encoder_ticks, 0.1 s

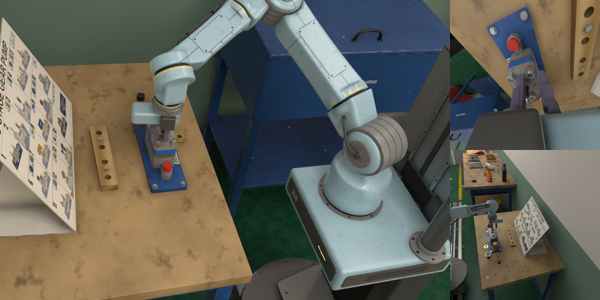R joints -113 -62 -99 108 -92 89 -72, 515 -167 112, 0 -1 -100, 99 -15 0, 19. Torso joints 524. Camera 821 788 1071, -32 -65 -69, -94 28 17
760,1339,919,3275,1000,3058,1230,19,524

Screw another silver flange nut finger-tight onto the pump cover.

757,1327,911,3275,995,3047,1225,0,524
